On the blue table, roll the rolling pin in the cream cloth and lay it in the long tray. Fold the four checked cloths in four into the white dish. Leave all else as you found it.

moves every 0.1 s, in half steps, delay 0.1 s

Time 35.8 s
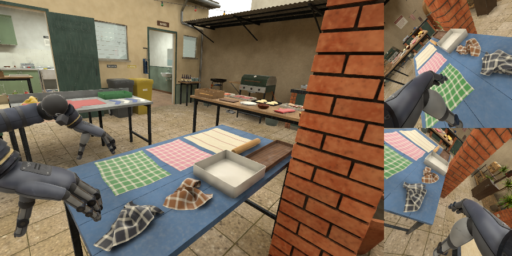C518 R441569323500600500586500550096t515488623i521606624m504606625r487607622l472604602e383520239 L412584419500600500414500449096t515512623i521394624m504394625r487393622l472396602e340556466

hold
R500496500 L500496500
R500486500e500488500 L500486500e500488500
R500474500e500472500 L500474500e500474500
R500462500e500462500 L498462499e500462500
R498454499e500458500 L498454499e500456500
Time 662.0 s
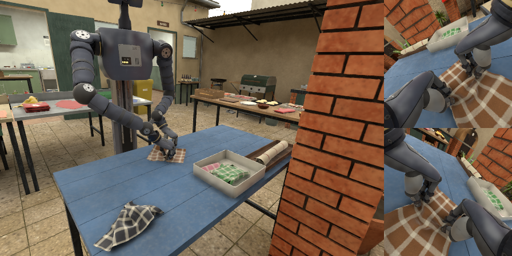C518 R471625498501599517598496521001t516536624i521550626m504554624r488546620l473549609e385535463 L472625522498599484405503531000t516464625i521449626m505451625r489456619l472451609e461556615

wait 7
L501508503
hold
hold
R498506495 L501504503
R498502495 L501502503
R498496495 L501496503
R498486495 L499488502
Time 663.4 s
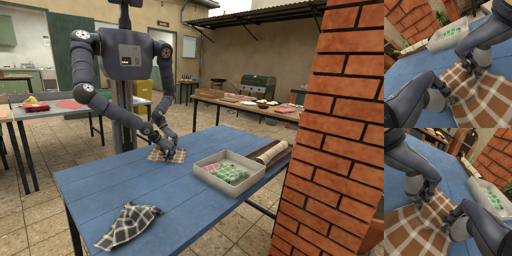C518 R471625498500599517598496521000t516537624i522550626m504554624r488545620l473549609e385535462 L472624522498599484405503531000t516464625i521449626m506450626r489456619l472451609e461556616

R500476496m501493496 L499478502
R499470497 L500472504
R500468496500502500500 L501470503500502500500
R500468494500504500500 L502470501500504500500
R500468494498504499500 L502470501500504500500
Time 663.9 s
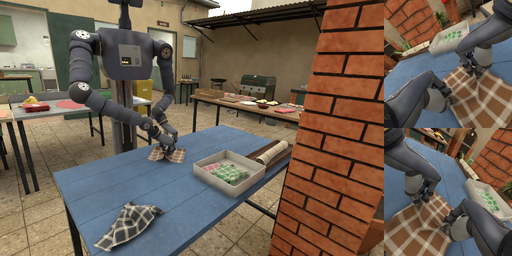C518 R471617498501599517598496519000t516537624i522550626m504554624r489545619l473549609e381533460 L472617522498599484405503532000t516464625i521449626m506450626r489456619l472451609e462555617

R499468493497504501500 L504470500500506500500
R499468493499506502500 L504468500501506498500
R499468493500506500500 L505468498503504499500e517498501
R499472493 L505474498502504501500
R499480493500504500500 L505480498500504500500
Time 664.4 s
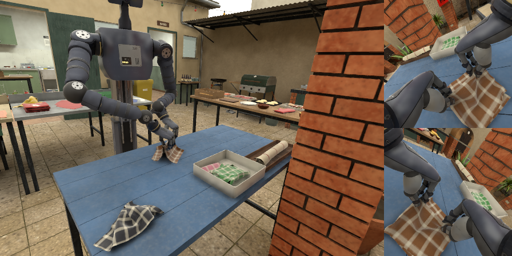C518 R470609497501599516599496515000t516537624i522551626m504554624r489545619l473549609e377532458 L473609522497599484407503537000t516464625i521449626m506450626r489456619l472451609e465555618

R500486494 L503486499
R498492495 L502492501
hold
R500498496
hold
hold
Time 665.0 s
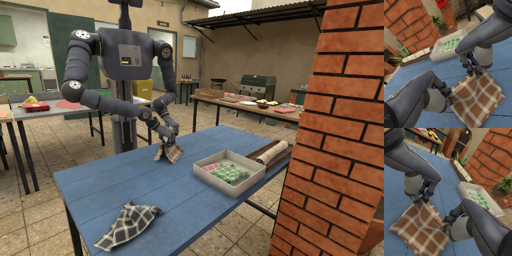C518 R470607497501599517599496514000t516537624i522551626m504554624r489545619l473549609e377532457 L474607521497599484407503537000t516464625i521449626m506450626r489456619l472451609e465554618

R500496496498502499500 L502494501500504500500
R499490493498506499500 L503490497500506500500
R498482490500512500500 L509482493500510500500
R499474487500516500500 L514474488500516500500
R500466485497522501500 L517466481500522500500
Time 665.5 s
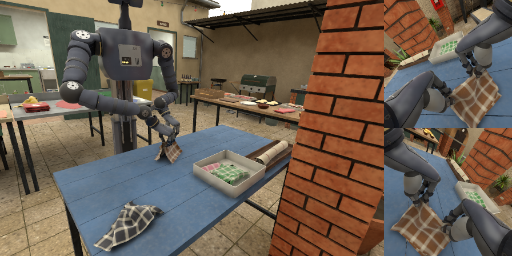C518 R470603496503599516600496506000t516537624i522551626m504554624r489545619l473549609e373533458 L475603519496599484411503545000t516464625i521449626m506450626r489456619l472451609e470554618

R500462480497526501500 L522462474500528500500
R499462476500528500500 L526462470500530500500
R500466474501528498500 L525464467500528500500
R501470472499528497500e486504503 L525468463498528499500e560486476
R500474470498528499500 L524472458499528497500e559486473
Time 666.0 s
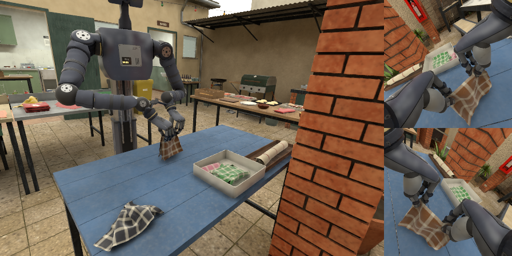C518 R471593488508599514597495478000t516537624i522550626m504554624r489545619l473549609e368536459 L482593510492599486427504568000t516464625i521449626m506450626r489456619l472451609e484551614

R501476466498526499500 L524474454499528497500e553488466
R502478464499526497500 L523476451498528499500e550488465
R503480462497526497500 L524480449498526499500e547486461
R505484463496526498500 L524482447497526497500
R507488464498524499500 L526488448497526497500
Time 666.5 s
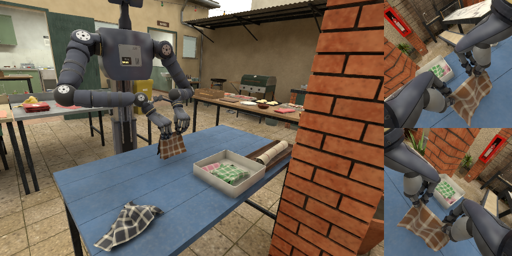C518 R471587479513599510590493456000t515537624i522550626m504554624r489545619l473549609e366537460 L487588497491599487444506583000t516464625i521449626m506450626r489456619l472451609e497548603

R509494465499524497500 L526492448496524498500
R513496464497522497500 L528494449496522498500
R513496464496520498500 L527494451496522498500
R515496465496520498500 L527494451496522498500
R515498465498520499500 L528496449497520497500
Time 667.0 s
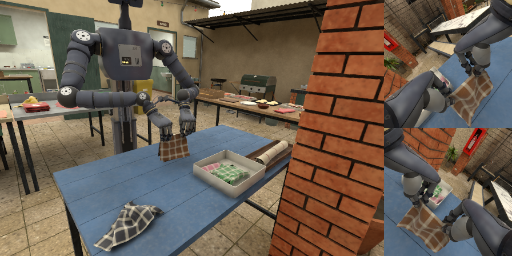C518 R475586469516599505578490439000t515537624i522550626m504554624r489545619l473549609e369539462 L494586484489599487464509593000t516464625i521449626m506450626r489456619l472451609e505544592

R517498466498520499500 L531496448497520497500
R517498466496520498500 L530496450496520498500
R517498470497518497500 L524498458496518498500
R514500478498514499500e517498501 L520498467498514499500
R508498486498508499500 L514498478498508499500
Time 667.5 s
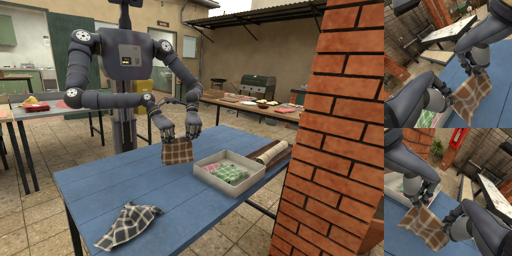C518 R479586460518598500567488426000t515537624i522550626m504554624r489545619l473549609e374540464 L500586472489598487480511597000t516464625i521449626m506450626r489456619l472451609e511540582

R504498491498504499500 L508498486498506499500
R502500496
R500500500500502500500
hold
hold
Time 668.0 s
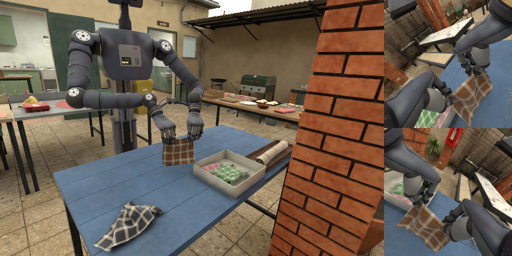C518 R480586459518598499565488425000t515537624i522550626m504554624r489545619l473549609e375540464 L501586470489598486483512598000t516464625i521449626m506450626r489456619l472451609e512539580

hold
B500500507
B500500522
L502500501 B500500541
R503498503 L505500504 B500500554
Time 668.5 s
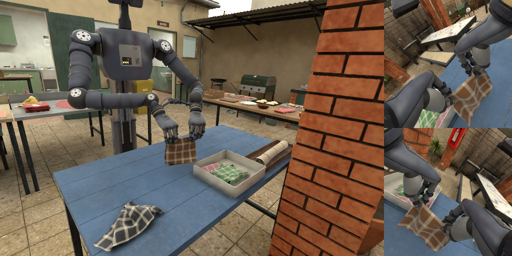C518 R486586464518598501569488429000t515537624i522550626m504554624r489545619l473549609e382540463 L507586476490598486476512596000t516464625i521449626m506450626r489456619l472451609e510539587

R504498506 B500500561
R503500503 B500500563
B500500559
B500500548
B500500532
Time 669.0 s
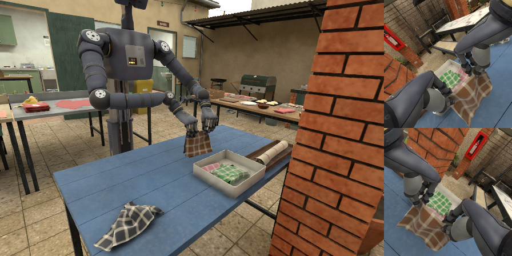C518 R507586487517598504583488446000t515537624i522550626m504554624r489545619l473549609e405540463 L525586504493598483456512589000t516464625i521449626m506450626r489456619l472451609e503539612

R497498497 B500500515
L498500495
R498500495
hold
hold
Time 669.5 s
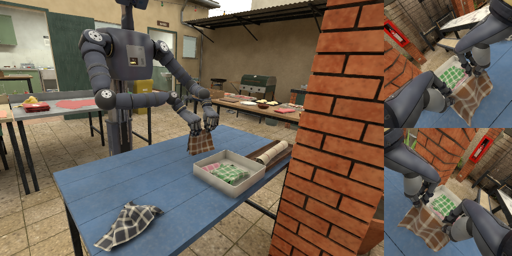C518 R509586489517598505585488448000t515537624i522550626m504554624r489545619l473549609e408540463 L526586506493598483453512588000t516464625i521449626m506450626r489456619l472451609e502539615

L501498503
hold
hold
hold
hold
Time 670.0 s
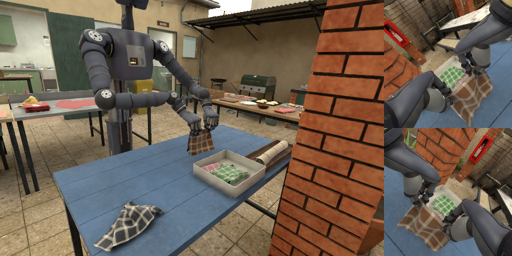C518 R509586490517598505585488448000t515537624i522550626m504554624r489545619l473549609e407540463 L526585507493598483453512588000t516464625i521449626m506450626r489456619l472451609e502539615

hold
hold
R500498500e502506496 L500498500e502506501
Re502510496 Le504510502
Re502512494 Le506512502
Re502512494 Le506512502
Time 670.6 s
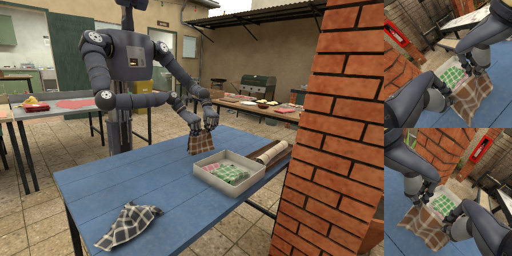C518 R509586490517598505585488448000t515537624i522550626m504554624r489545619l473549609e408542462 L526585507494598483453512588000t516464625i521449626m506450626r489456619l472451609e502541615

Re502516494 Le506516502
Re505518493 Le506518500
Re505518493 Le508520501
Re505520493 Le508520501
Re505522493 L500498500e509522499
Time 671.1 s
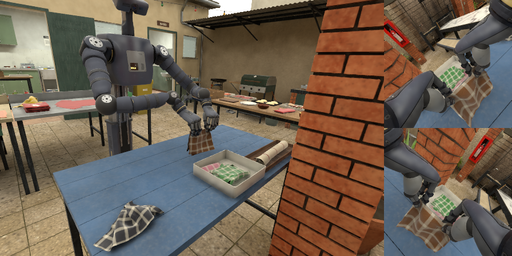C518 R509586490517598505585488448000t515537624i522550626m504554624r489545619l473549609e409547460 L526585507494598483453512588000t516464625i521449626m506450626r489456619l472451609e504546615

Re508524492 Le511524500
Re508524492 Le511526500
R500498500e508526492 Le512526498
Re509526493 Le512526498
Re509526493 Le512528498
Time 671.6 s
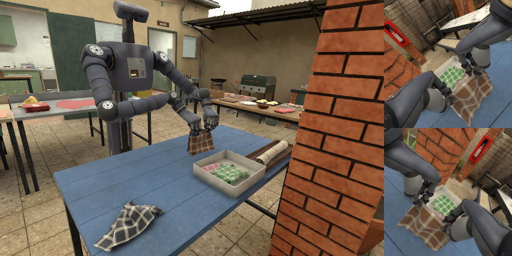C518 R509586490517598505585488448000t515537624i522550626m504554624r489545619l473549609e411554458 L526585507494598483453512588000t516464625i521449626m506450626r489456619l472451609e507553615

Re509526493 Le510528496
Re509526493 Le510528496
Re511524494 Le512526497
Re511524494 Le513526495
Re511524494 Le511526494
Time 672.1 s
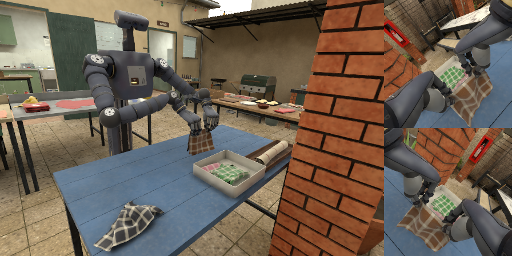C518 R509586490517598505585488448000t515537624i522550626m504554624r489545619l473549609e414561457 L526585507494598483453512588000t516464625i521449626m506450626r489456619l472451609e510561614

Re511524494 Le511526494
Re513524495 Le511526494
Re512524497 Le512526492
Re512524497 Le512526492
Re512524497 Le512526492
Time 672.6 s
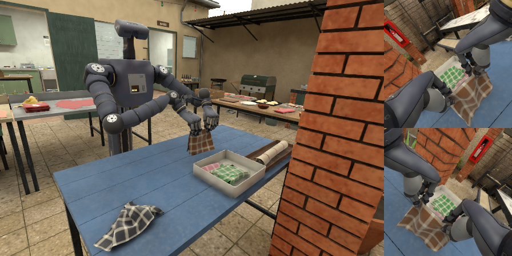C518 R509585490517598505585488448000t515537624i522550626m504554624r489545619l473549609e418568455 L526585507494598483453512588000t516464625i521449626m506450626r489456619l472451609e513568612

R498500499e512522497 Le512526492
Re512522497 Le511524489
Re514520497 Le511524489
Re514520497 L500500500e511524489
R500500500e514520497 Le511524489
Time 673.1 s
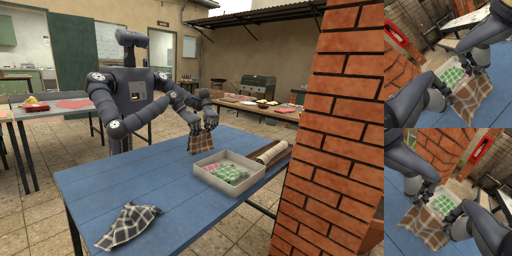C518 R509585490517598505585488448000t515537624i522550626m504554624r489545619l473549609e421574454 L526585507493598483453512588000t516464625i521449626m506450626r489456619l472451609e516575609

Re514520497 Le511522489
Re514520497 Le511522489
Re513518499 Le508520491
Re509514499 Le506516492
Re507510499 L500500500e505512493
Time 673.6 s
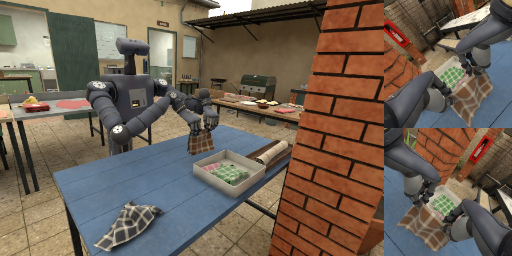C518 R509585490517598505585488448000t515537624i522550626m504554624r489545619l473549609e425579454 L526585507494598483453512588000t516464625i521449626m506450626r489456619l472451609e519580606

R498502499e507510499 Le504512495
Re506508500
L500500500
Re503504499 Le503506499
hold
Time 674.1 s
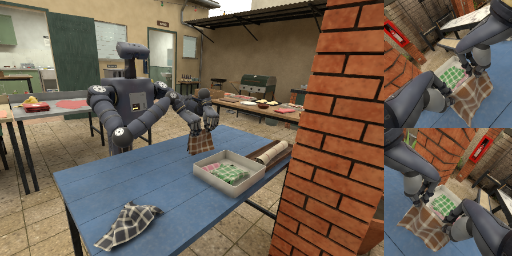C518 R509586490517598505585488448000t515537624i522551626m504554624r489545619l473549609e426581454 L526585507493598483453512588000t516464625i521449626m506450626r489456619l472451609e520583605

hold
hold
hold
hold
hold
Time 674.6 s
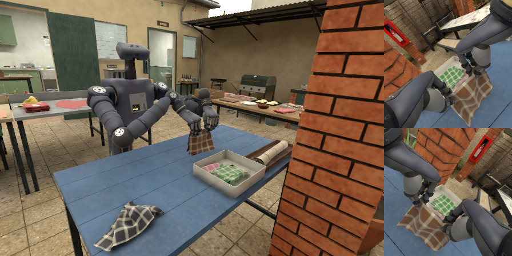C518 R509586490517598505585488448000t515537624i522551626m504554624r489545619l473549609e426581454 L526585507493598483453512588000t516464625i521449626m506450626r489456619l472451609e520583605

hold
hold
hold
hold
R503502499 L503502499
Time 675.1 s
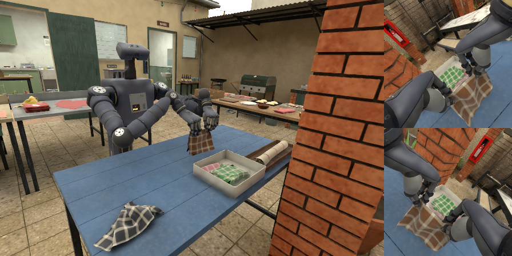C518 R509586490517598505585488448000t515537624i522551626m504554624r489545619l473549609e426581454 L526585507493598483453512588000t516464625i521449626m506450626r489456619l472451609e520583605

R507502499 L508504497
R513504495498502499500 L514506493498502499500
R519506491 L521506492
R527510488499502497500 L528510486499502497500
R531512483499502497500 L532512481499502497500
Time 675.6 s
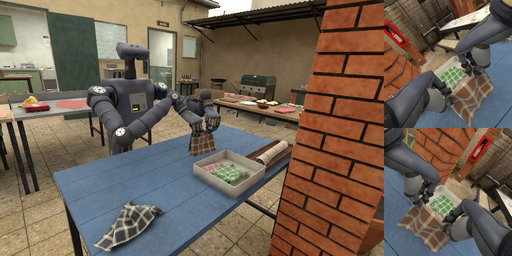C518 R513587488518598504584487447000t515537624i522551626m504554624r489545619l473549609e427581455 L530587505494598482454513588000t516464625i521449626m506450626r489456619l472451609e520583604

R531512478497502497500 L534512477497502497500
R529510478497504497500 L532512476497504497500
R528510475 L529510473
R529510473496500498500 L529510473496500498500
R528510470497500497500 L528512470497500497500
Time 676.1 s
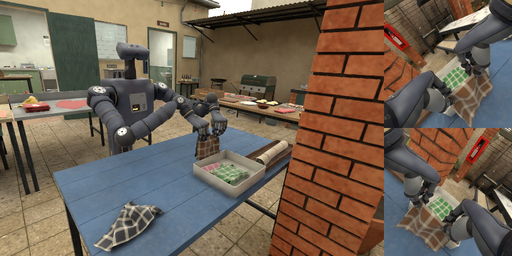C518 R521590482520598502582484446000t515537624i522551626m504554624r489545619l473549609e429581456 L539590498495598481457515589000t516464625i521449626m506450626r489456619l472451609e520584599

R528512470497500497500 L528512470497500497500
R526512470 L528510470
R527512472497500497500 L527510472497500497500
R527512472 L527512472497500497500
R527514472499500497500 L527514472497498497500
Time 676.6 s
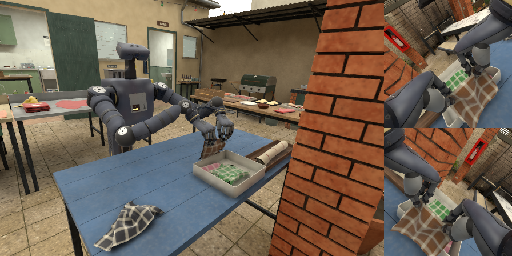C518 R530594473522598499582481446000t515537624i522551626m504554624r489545619l473549609e429580456 L547594489498598478457519589000t516464625i521449626m506450626r489456619l472451609e519584591

R528514470497500497500 L528514470
R526516470e504494500 L527516472496500498500
R525516472497500497500e504494500 L525516472
R525516472 L524518473497500497500
R526518474 L526518474
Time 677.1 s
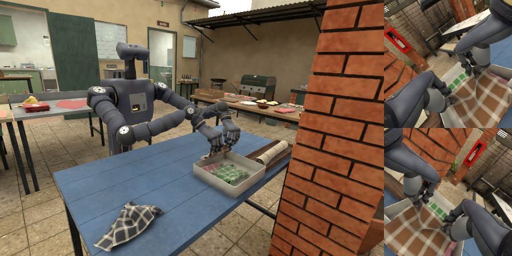C518 R537598465524597497582478447000t515537624i522551626m504554624r489545619l473549609e431579457 L554598481499597476457521588000t516464625i521449626m506450626r489456619l472451609e518583584

R526518474498500499500 L526520474
R526520474 L526520474499500497500
R524522473499500497500 L524520473
R524522475499500497500 L524520473
R524522475 L524524475498500499500
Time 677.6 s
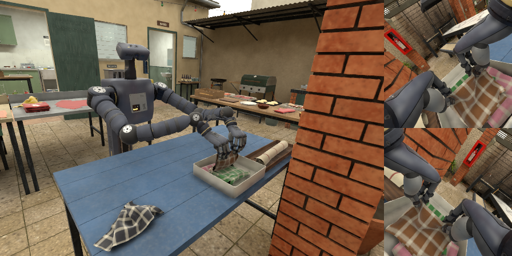C518 R544604457525597496582477447000t515537624i522551626m504554624r489545619l473549609e434579460 L562604473501597476458522588000t516464625i521449626m506450626r489456619l472451609e516582575

R524524475 L523526477
R523526477 L523526477
R520528478 L521526476
R518528479 L519528480
R516526483 L516524483
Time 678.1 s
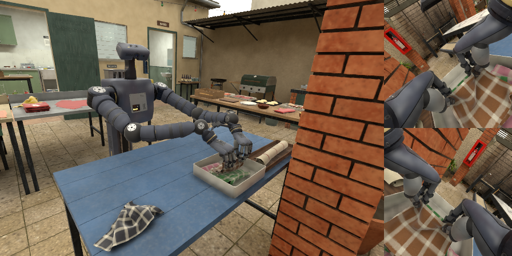C518 R550611451525597496582477447000t515537624i522551626m504554624r489545619l473549609e438578464 L567611467500597475458523588000t516464625i521449626m506450626r489456619l472451609e514579565

R512520488 L512522488
R507514494498500499500 L508514492
R504508495 L504508495
hold
hold
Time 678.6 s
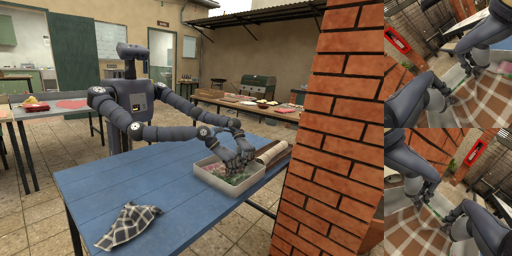C518 R553615448525597496582476447000t515537624i522551626m504554624r489545619l473549609e440577467 L570615465501597475458523588000t516464625i521449626m506450626r489456619l472451609e512577561

hold
hold
R501508498502500501500 L503508499
R504516495 L503516497502498501500
R503512497502500501500 L502512496
R501504498 L501504498
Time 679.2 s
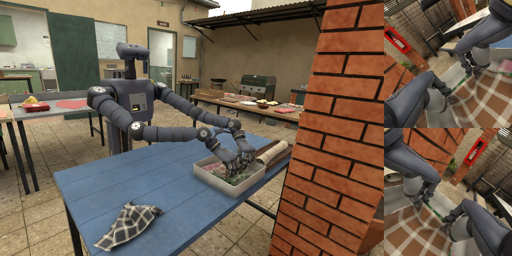C518 R553617448525597497582477447000t515537624i522551626m504554624r489545619l473549609e440577468 L570617464501597476457522588000t516464625i521449626m506450626r489456619l472451609e511576559

hold
hold
hold
Rt504532484i497481491m500496498r499504501l498504501 Lt503465483i498518492m499507495r499495501l499496501
Rt502509496i499501499m500508501r499515503l497515502 Lt500489495i500498499m498491499r498482503l497486502
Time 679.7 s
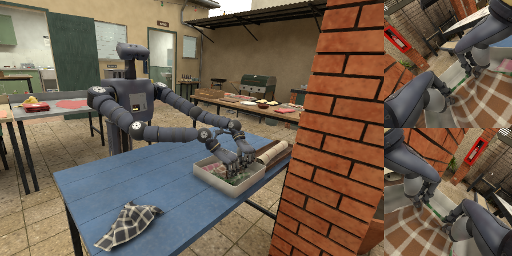C518 R553618448525597497582477447001t515537624i522551626m504555624r488547620l471551610e441577468 L570618464501597476457522588000t516464625i522449626m505449626r488452620l472449610e511576559

Rt500486500i499519500m500518501r499527503l499526500 Lt499514499i500481500m499475501r499471503l499474500
Rt500479501i500522500m500515501r500527501l502523499 Lt499521500i499478500m500481500r500479501l501477499
Rt500477501i499519499m500514501r500516499 Lt499523501i499481499m500485499
Rt500489500i500511499r500507499l501506499 Lt500510500i500489499m500493499r500493499l501494499
Rt500497500m500504500 Lt500502500i500496500m500496500
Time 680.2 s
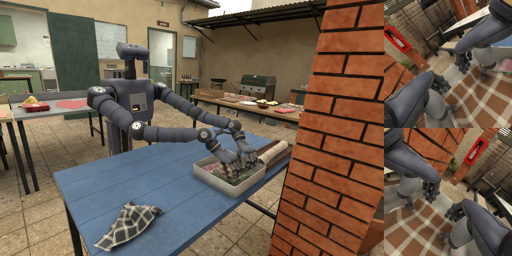C518 R553618448525597497582477447043t515517624i521574625m504576625r487576622l472577609e441577468 L570618464501597476457522588044t515483624i521425625m504425625r488427622l472423609e511576559

Ri500502500
Lr500499500
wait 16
R500496500 L500496500
R501490498 L502490501
R501480498 L504480502
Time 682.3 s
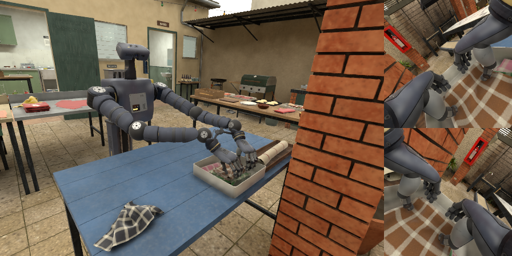C518 R553616448525597497582477447044t515517624i521577625m504576625r487577622l472579609e441577468 L571616464501597476457522588044t515483624i521424626m504424625r487423621l472421609e511576559

R499472497 L504472502
R497464497 L504462502501502503500
R494458493 L503456503
R488454493502500501500e492482477 L500454504
R483454495 L500456511
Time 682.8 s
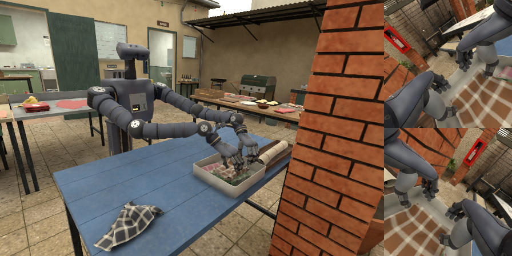C518 R551605446525597497582478447044t515517624i521577625m504576625r487577622l472579609e440573464 L572605465499597476458521588044t515483624i521424626m504424625r487423621l472421609e513572560

R477456497502500501500 L498456514502500501500
R475458498 L497458518
R475462498503500503500 L494462519501500503500
R472464499 L492466523503500503500
R468466504501500503500 L493466527e516494529
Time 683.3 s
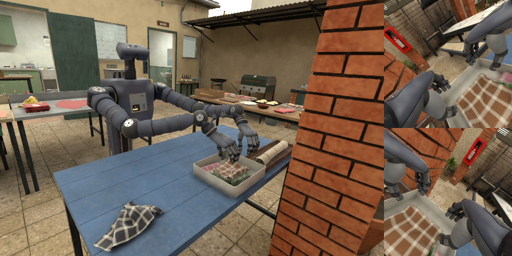C518 R544594446523597499582480446044t515517624i521576625m504576625r487577622l472579609e435571458 L570595471498598478457519588044t515483624i521424626m504424625r487423622l472421609e517570565

R464472504503500503500 L491470531504500502500
R467478506 L490476528
R472482505 L491484522501500503500
R481490503502500501500 L496490516
R490494502 L498494510
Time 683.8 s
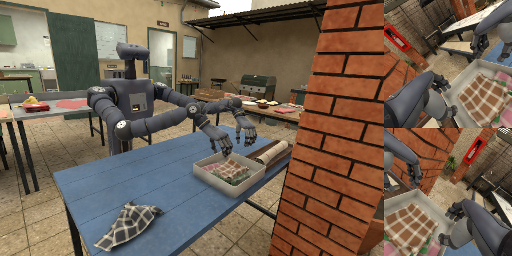C518 R537590447522598501582482446044t515517624i521576625m504576625r487577622l472579609e430572453 L568589477497598479457517589044t515483624i521424626m504424625r487423621l472421609e520571572

R496498500
hold
L498500499
hold
B500500499
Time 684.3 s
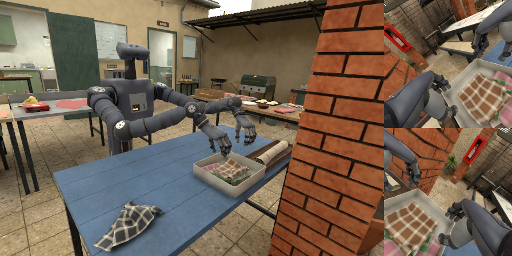C518 R536589447522598501582482446044t515517624i521576625m504576625r487577622l472579609e429572452 L568589477497598479457517589044t515483624i521424626m504424625r487423621l472421609e520571573

B500500492
B500500478
R497500497 L497500497 B500500461
R494500493 B500500448
L496500494 B500500438
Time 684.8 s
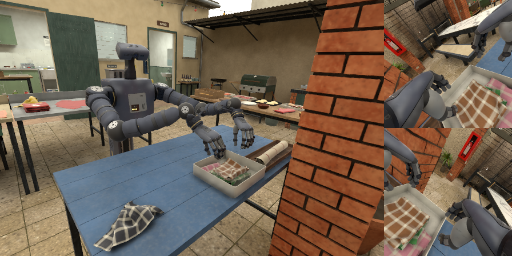C518 R523589433521598498576482437044t515517624i521576625m504576625r487577622l472579609e417572449 L558590460494598480467517593044t515483624i521424626m504424625r487423622l472421609e520571560

R496500498500502500500 L497498497 B500500433
L498498499500502500500 B500500432
B500500434
B500500440
B500500450
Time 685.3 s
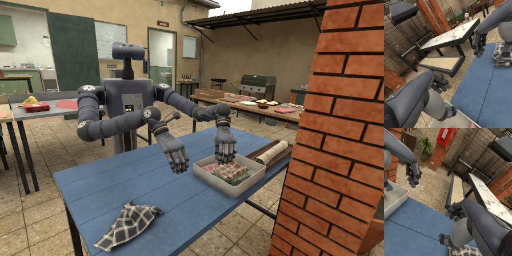C518 R485590405520598493557482420044t515517624i521576625m504576625r487577622l472579609e387572448 L525590422489598482492517598044t515483624i521424626m504423625r487423622l472421609e514570529

R501498503 L503498503 B500500463
R503498503 B500500478
R505498504 L505500504500498500500
R507500503500498500500 L505500504
R504500502
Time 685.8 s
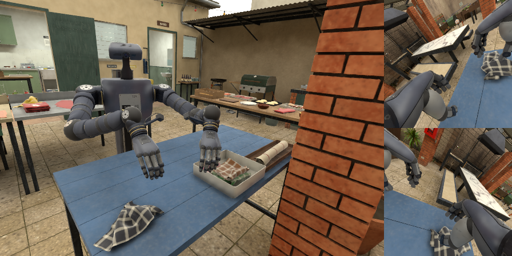C518 R474589400520598492552482416044t515517624i521576625m504576625r487577622l472579609e378572449 L515589414488598483498517599044t515483624i521424626m504424625r487423622l472421609e511570520

L500500500
hold
hold
hold
hold
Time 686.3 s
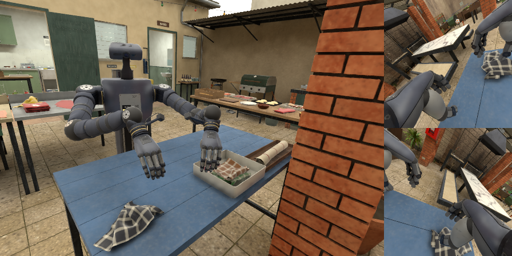C518 R474589400520598492552482416044t515517624i521576625m504576625r487577622l472579609e378572449 L515589414488598483498517599044t515483624i521424626m504423625r487423622l472421609e511571520

B506500497
B518500490
B530500483
B533499481
B526500485
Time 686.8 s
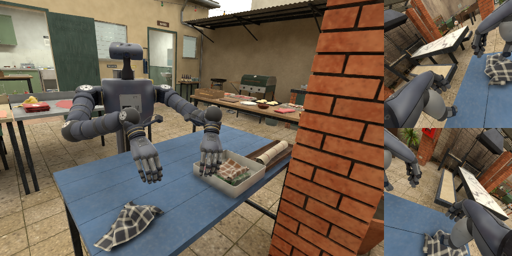C518 R471590386519598491548482414044t515517624i521576625m504576625r487577622l472579609e378572440 L514590399487598484502517599044t515483624i521424626m504423625r487423622l472421609e514571506

hold
hold
hold
hold
hold
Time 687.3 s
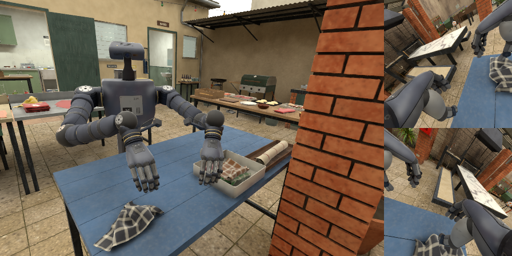C518 R470588385520598490547482414044t515517624i521576625m504576625r487577622l472579609e377573438 L513589397488598483504517598044t515483624i521424626m504423625r487423622l472421609e516571503

hold
hold
hold
hold
hold
